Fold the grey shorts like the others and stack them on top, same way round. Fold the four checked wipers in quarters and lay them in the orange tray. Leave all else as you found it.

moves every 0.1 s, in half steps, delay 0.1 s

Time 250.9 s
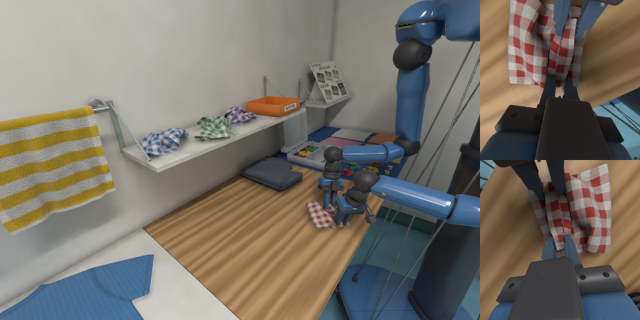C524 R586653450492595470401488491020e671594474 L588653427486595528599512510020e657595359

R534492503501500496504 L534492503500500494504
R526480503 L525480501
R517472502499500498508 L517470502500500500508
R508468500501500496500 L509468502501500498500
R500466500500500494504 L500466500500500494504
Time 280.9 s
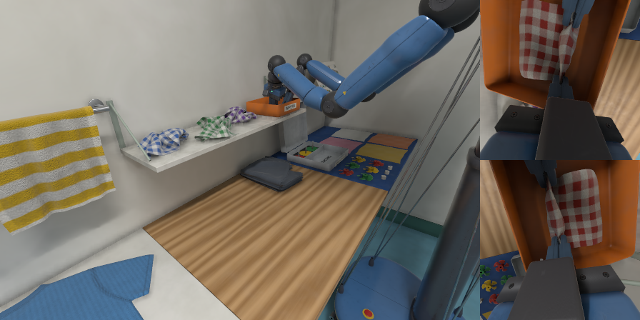C524 R553560552459591498430470564005e639541515 L535560532498591541570530436005e581541451

hold
hold
hold
R498500501499500498517 L499500502500500500517
R497500503 L497500503
R497500503
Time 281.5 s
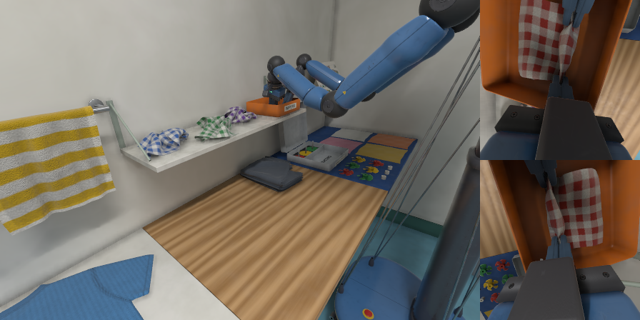C524 R553560553460592497429471565005e638540516 L535560533499591541571530436005e580541452

hold
hold
hold
R500494500 L500494500
R500490500 L501490502499500498500
R499482502 L499482502498500499500
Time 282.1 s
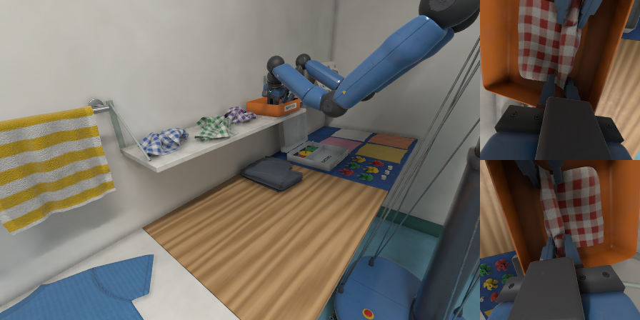C524 R553560553460592497429471565022e638540516 L535560533499591541571530436022e580540452

R499474502498500499500 L496474501498500499503
R499466502497500497500 L496466501497500497500
R499460504 L496458499
R501456504501500502500 L498456499502500501500
R503456503503500505500 L498456499505500505500
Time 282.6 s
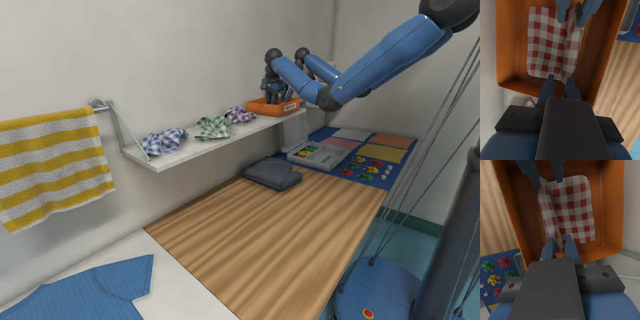C524 R552552554461592496429473565022e635536518 L534552533501592539571527435025e577535455

R503462503506500507500 L497462497506500507500
R503470503506500507500 L497470497506500507500
R501480502505500505500 L498480499503500505500
R501488502 L498488501
L500494500502500501500
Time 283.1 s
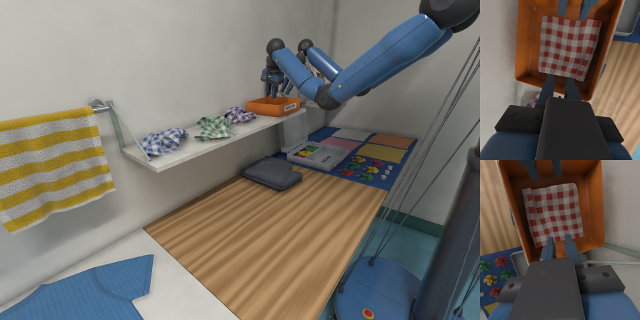C524 R553543555456590500431466564022e634535519 L533543533496590543570533437025e576535456

hold
L500500500500500500500
hold
hold
hold
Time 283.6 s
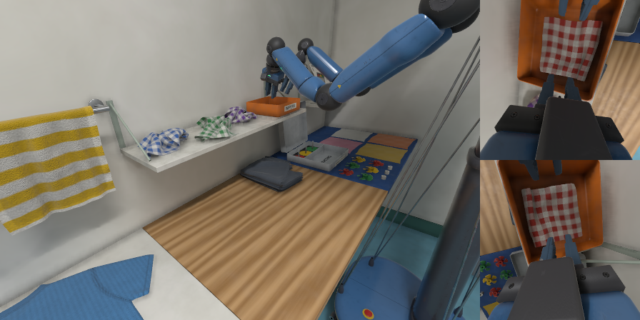C524 R553542555456590500431466563022e634535519 L533542533495590544569534437025e576535456

B500503500
B500513500
B500526500
R494498491 B500538500
B500547500
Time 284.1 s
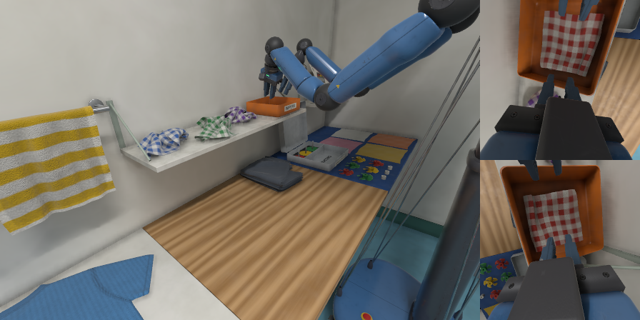C524 R549542551456590500431466564022e630535515 L529542529495590543569534437025e573535452

B500552500
B500552499
B500547499
B500540499
B500530500
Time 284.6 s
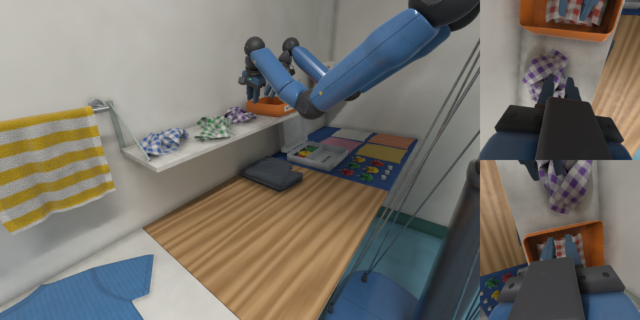C524 R528542528457590501430466563022e612535495 L508542505496590544570534437025e554535431

B500518500
hold
hold
hold
hold
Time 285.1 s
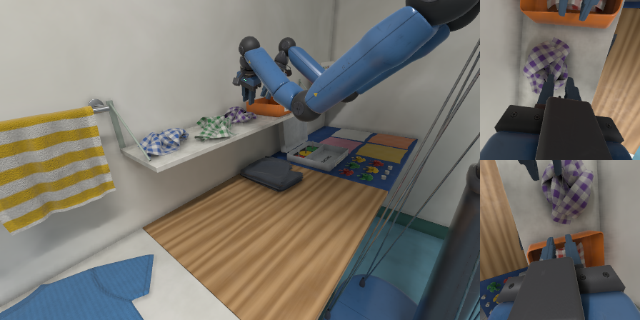C524 R525542524456590501431466564022e606535488 L505542502496590544569534437025e548535425

hold
hold
hold
hold
hold
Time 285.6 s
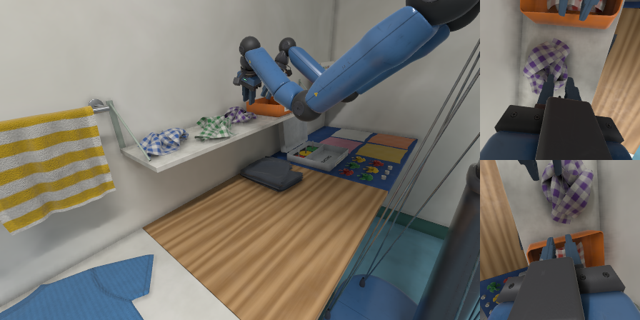C524 R524542524456590500431466563022e606535488 L504542501496590544569534437025e548535425

hold
R502500501500498500500 L501498498
R500498500502494499500 L500498492502500501500
R498498499506490498500 L497496482504500501500
R498498499509486495500 L495494474504502501500
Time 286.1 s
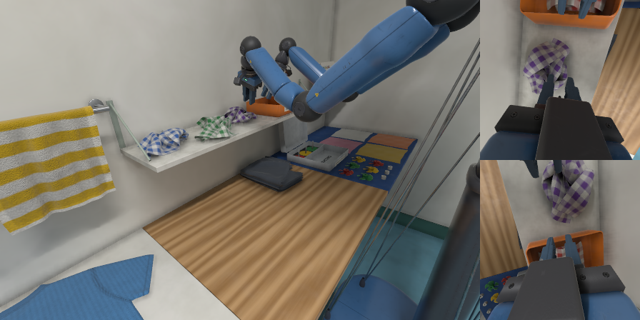C524 R525542525457590500429466561022e606534488 L505542501495589545569535437025e548535424

R496498499511480495500 L494494469507502502500
R497498503511476495500 L494494462509502502500
R497500503513476494500 L497494459509502502500
R496500501513474494500 L497494459507502502503
R494498502513474494500 L497494459509504504500
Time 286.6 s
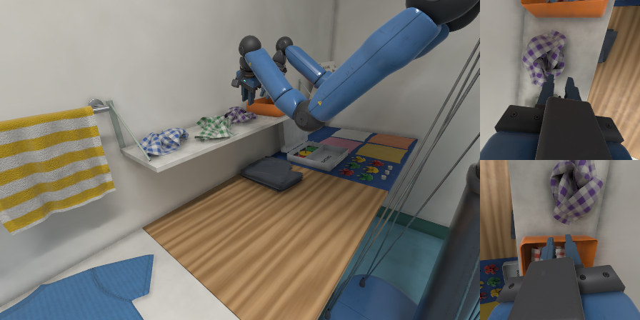C524 R524542525461592502416464541022e604532488 L503540491494586551567541439025e548541417

R492498502515474494500 L497496457509504504500
R492498500515474494500 L497498457509502502500
R492500500513474494500 L497496457509502502504
R490500501513474494500 L499496459509502502500
R490500501513474494500 L501498458509502502500
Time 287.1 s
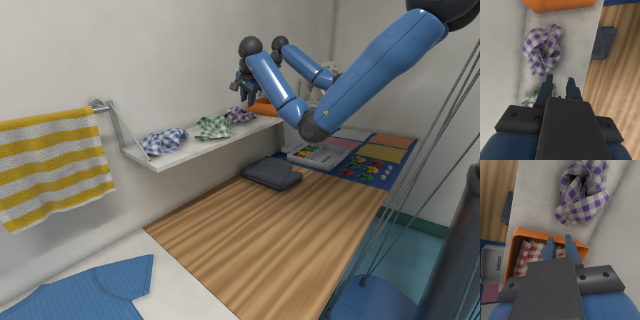C524 R521542525466594504407465513022e601529488 L502539479493581559564549441029e549547408

R492500502513474494500 L501498458509502502500
R490500501512474492500 L501500458509504502504
R487500499512474491500 L501502456509504502500
R487504497510474489500 L501504456508504500500
R484508496508474490500 L501510456508504498500
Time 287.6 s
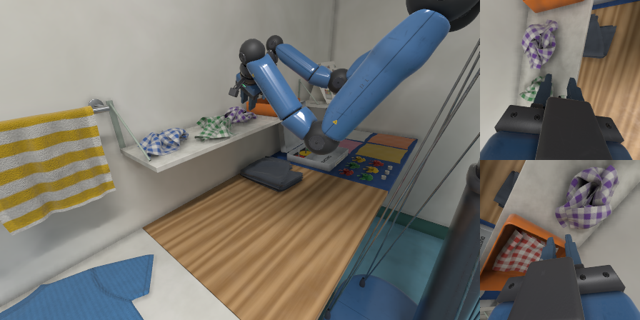C524 R518543525471596507405473485022e597525487 L503539467493575566562555444033e552552398

R480510495510474489500 L503514456508504498504
R480514495509474487500 L505518455508506500500
R482516496509474487500 L505522455508506500503
R485518498508474490500 L507526457508504498500
R489522499508476490500 L512528460508504498500
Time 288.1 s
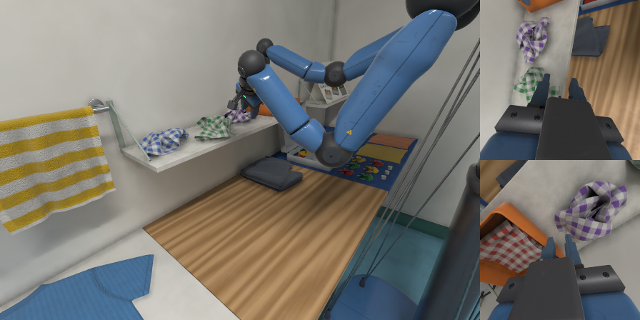C524 R513547524481598509410486459022e592518486 L504544455498570572560559445040e557558388

R492526502504484491500 L516534460506504498500
R495532503500492494500 L518542460503504497500
R497532505499498496500 L518542466501504496500
R499526502 L515536477
R499518502 L511526487499502498500
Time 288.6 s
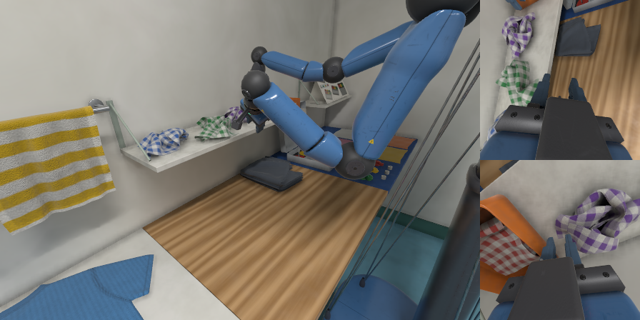C524 R511555525487599509414493449022e589514486 L508554444502567575559559446040e567562380

R500512500 L506514490
R500504500 L503506495
hold
R500498500499500498500 L500500500
hold
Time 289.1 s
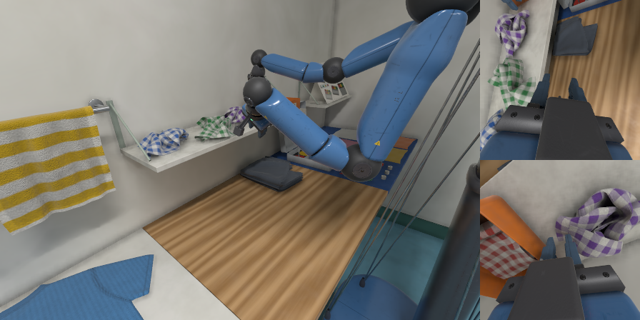C524 R511557525487599509414493450022e590514486 L509558443503567574559559445040e570563378

hold
R502504499
R500508500498500501503
R501512502
R501516502
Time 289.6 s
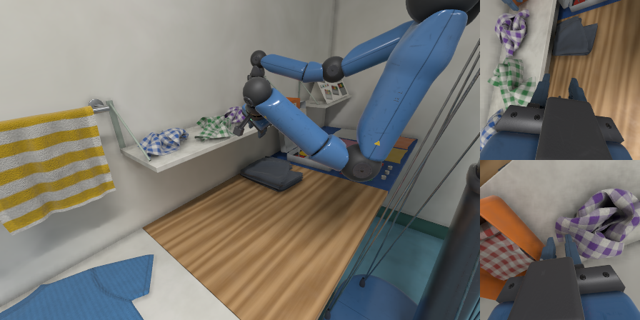C524 R511558525487599508414493450022e589513486 L509558443503567574559559445040e570563378

R501520502
R499520502
R499514502
R500506500
R502504499
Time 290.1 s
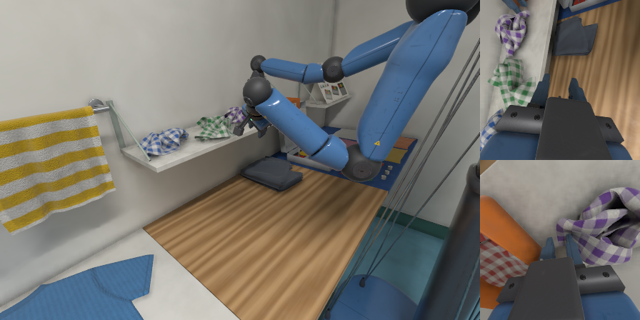C524 R510563526487599508414493450025e590514487 L509558443503567574559559445040e570563378

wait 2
R500498500
hold
R500500500
R500504500
R500508500
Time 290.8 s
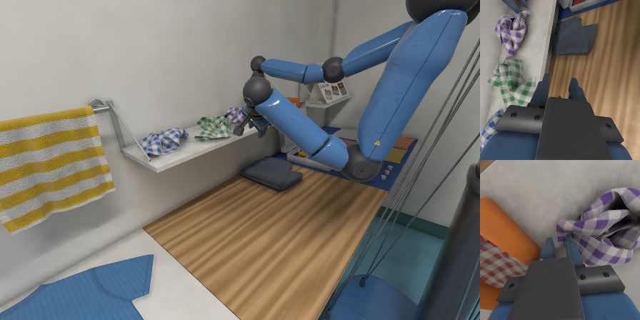C524 R511564526487599508414493450025e590514486 L509558443503567574559559445040e570563378

R500508500
R502506499
R502508499
R499510498500500500495
hold
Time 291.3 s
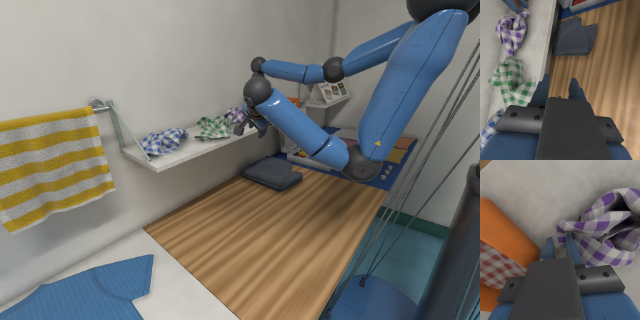C524 R510564526487599508414493450025e590514486 L509557443503567574559559445040e570563378

R497510497500500500490
R495508497
R492508494498500501492
R490508492
R492508494500500500495
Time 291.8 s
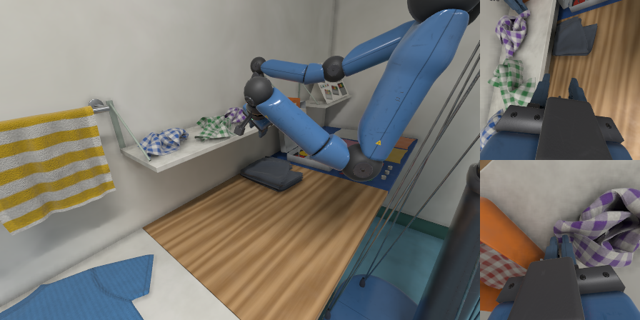C524 R510564526487599509414493450010e589513486 L510557443503567574559559445040e570563378

R495508495
R498508499
R498508499
R498508499
hold
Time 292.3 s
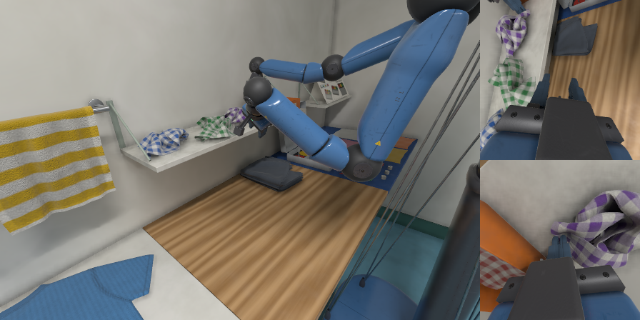C524 R509564525487599509414493450003e588512486 L509557443503567574559559445040e570563378

R498510499
hold
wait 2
R500508500
hold
hold
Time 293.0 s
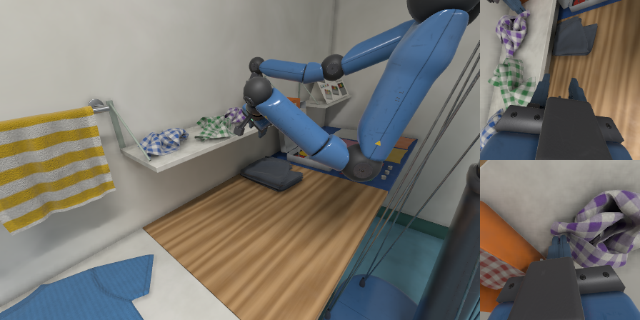C524 R509564525487599509414493450003e588512486 L509557443503567574559559445040e570563378

R500502500
R500494500
R500478500
R499462498
R503448497499502504500
R505440495500506508500
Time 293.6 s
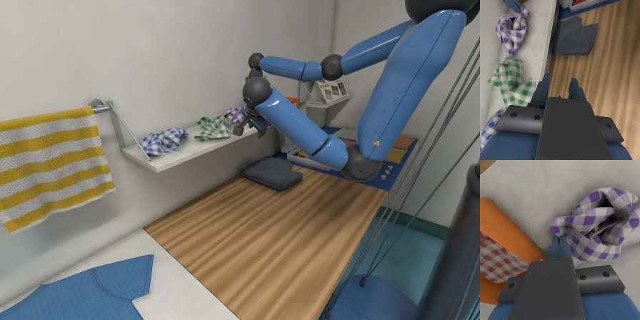C524 R508559524487599509414493450003e588512486 L509558443503567574560559445040e570563378

R506442492501512512500
R507446488501516518500
R508452483499518521500
R509456481499518521500
R513462480502520522500
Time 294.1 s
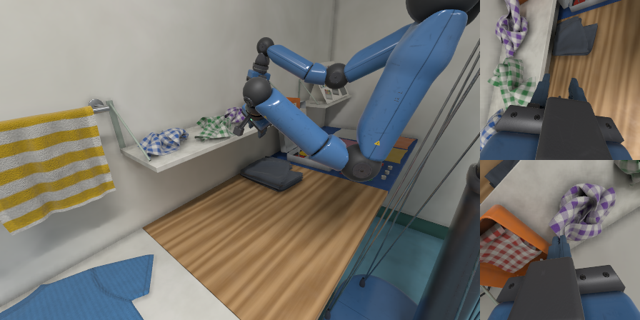C524 R510543521472595512410478462003e592520484 L509558443503567574559559445040e570563378

R517468479502520522500
R519474478497520519500
R521478480493520519500
R526480481493520519500
R530482480493520519500
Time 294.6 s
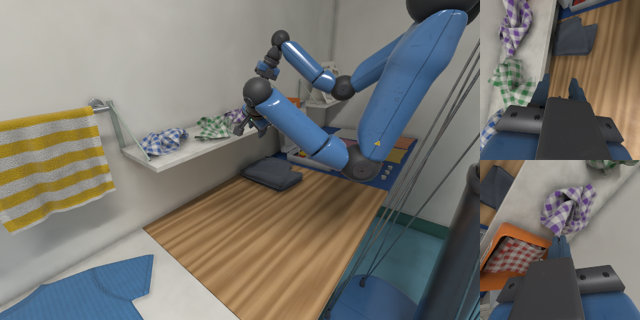C524 R516535515456588517411460480003e598531480 L509558443503567574559559445040e570563378

R534484479493520519500
R537484477493522519500
R539486477493522519500
R541490476492520517500
R541492476490520517500
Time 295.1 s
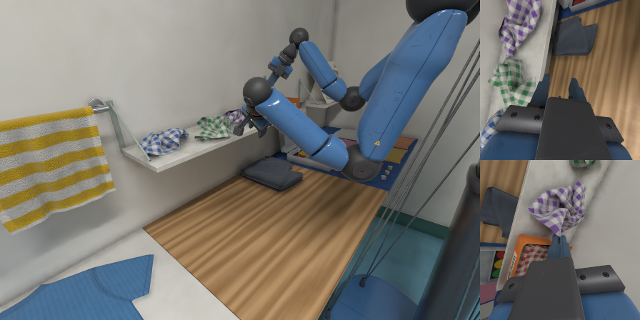C524 R526531509445581521418443502003e607541476 L509558443503567574559559445040e570563378

R541494476490522517500
R541500474489522513500
R543504474486522510500
R545506473486524510500
R546508471486524510500
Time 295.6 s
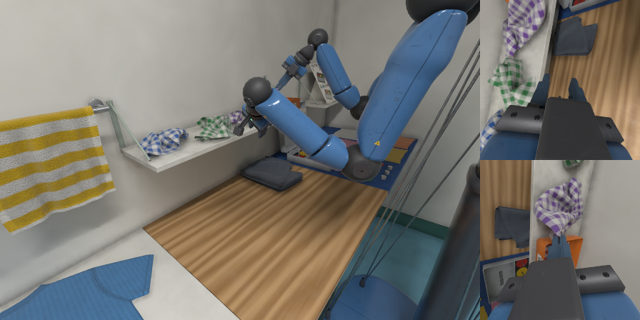C524 R538530503439575525429434525003e616550470 L509558443503567574559559445040e570563378

R546510471486522510500
R545510473486520510500
R539510477488516508500
R531510483491514505500
R520508488495510503500
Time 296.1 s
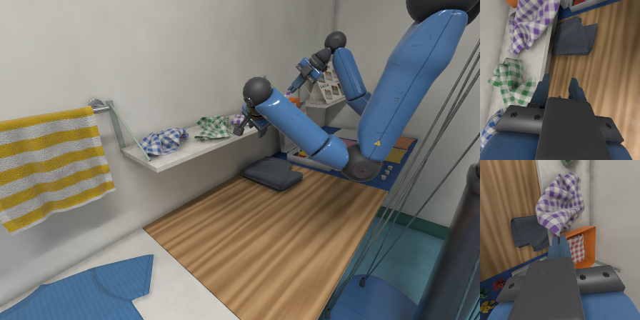C524 R550533495437573528442433546003e627557464 L509558443503567574559559445040e570563378

R512506492497506503500
R505502497498502501500
hold
hold
hold
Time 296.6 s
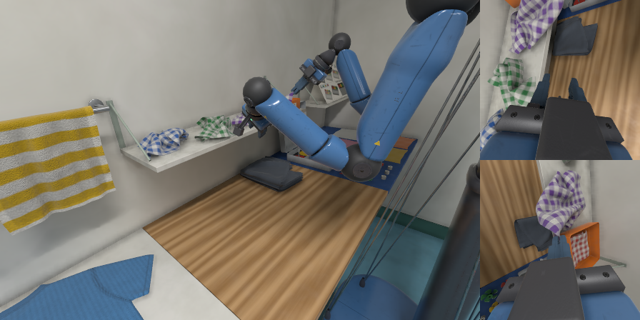C524 R552534494437573529445433550003e630559463 L509558443503567574559559445040e570563378

B499502499
B497505495
B494510488
L499498496502500499500 B491516481
R500498494 B488522476
B486527471
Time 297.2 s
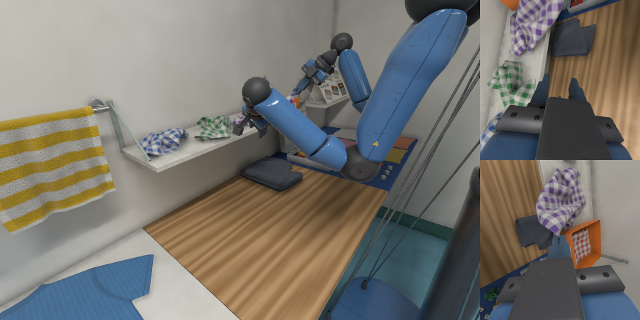C524 R554535493438573530447433552003e631559458 L510558444505567574558559443040e568563376

B484531466
B482534461
B480537458
B479539456
B478541454
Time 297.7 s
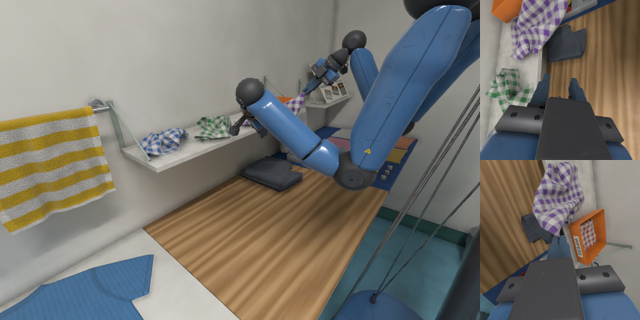C524 R563534484443573539454433559003e634559440 L512557441516566573549559436040e560563367

B478542452
L499500498 B478542452
B479541453
B479540455
B480538457
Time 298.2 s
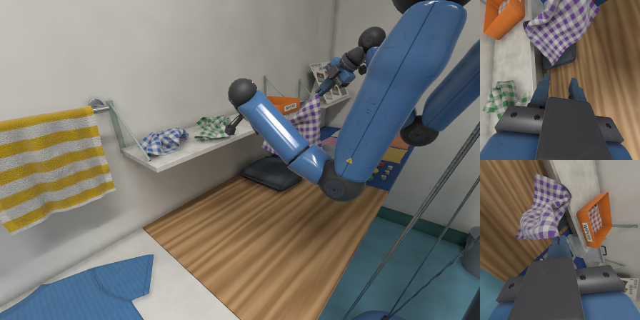C524 R572534472451573549466433566003e634559416 L514557439529566569537559428040e549563357

B481536460
B483532464
B485528468
B487523473
B489518478
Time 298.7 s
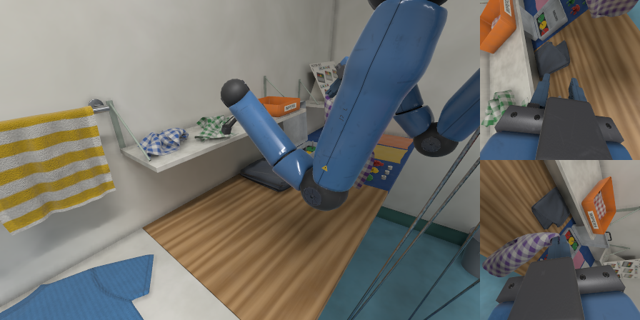C524 R578534461459573555476433570003e631559396 L515557437539566564526559423040e537563351

B492513484
B496508491
hold
hold
hold
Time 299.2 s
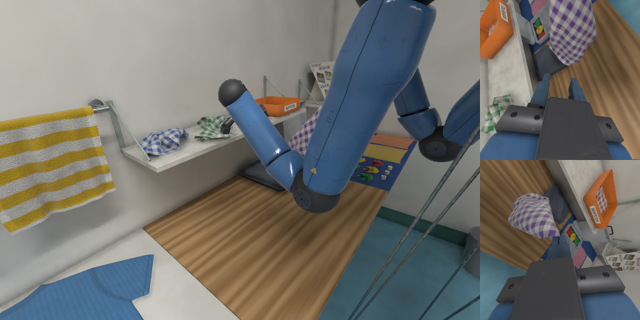C524 R580534457462573557480433571003e629559389 L516557436542566562522559422040e533563349

hold
hold
hold
hold
hold
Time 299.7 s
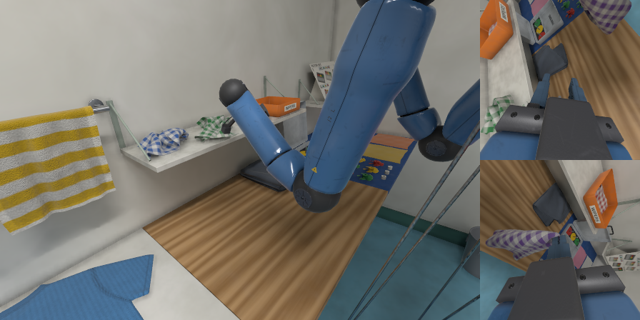C524 R580534457462573557480433572003e629559390 L516557437542566562522559422040e534563349

hold
hold
hold
hold
hold
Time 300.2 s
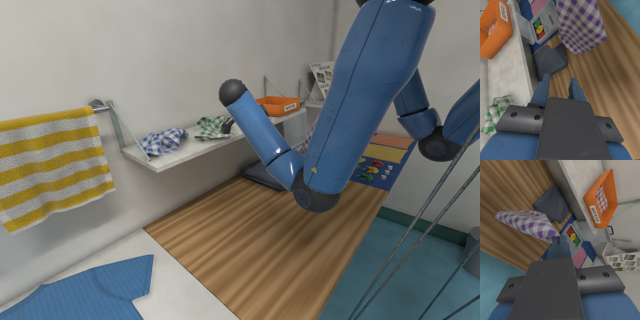C524 R580534457462573557480433572003e629559389 L516558437542566562522559422040e534563349

hold
hold
hold
hold
hold
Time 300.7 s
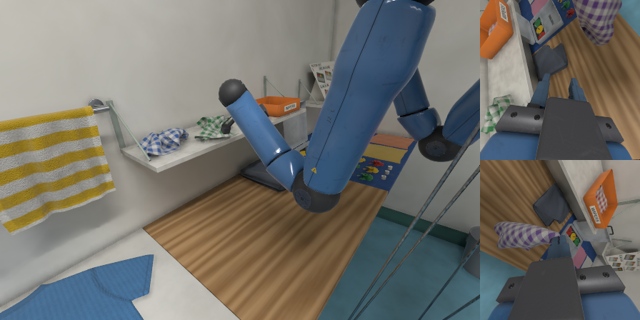C524 R580534457462573557480433572003e629559389 L516558437542566562522559422040e534563349

hold
hold
hold
hold
hold
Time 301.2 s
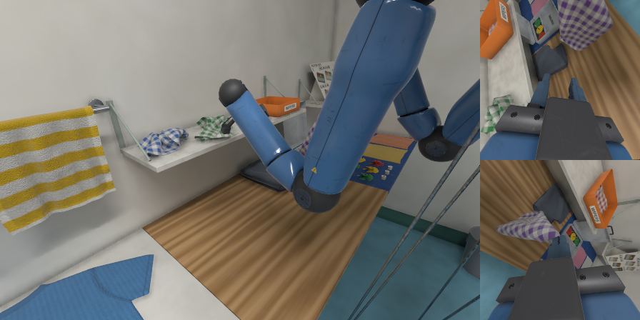C524 R580534457462573557480433572003e629559389 L516557437542566562522559422040e534563349

hold
hold
hold
hold
hold
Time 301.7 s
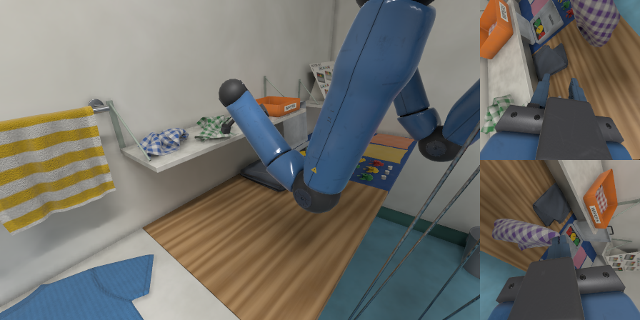C524 R580534457462573557480433572003e629559389 L516557437542566562522559422040e534563349

hold
hold
hold
hold
hold
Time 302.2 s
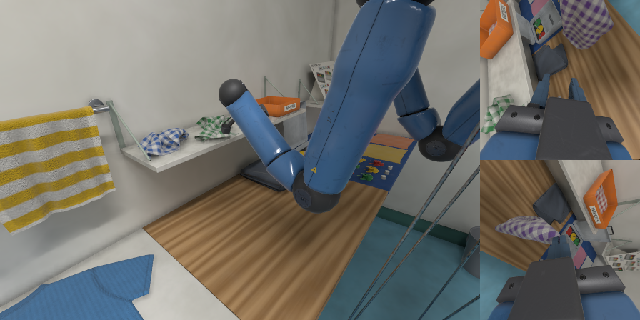C524 R580534457462573557480433572003e629559389 L516558437542566562522559422040e534563349

hold
hold
hold
hold
hold
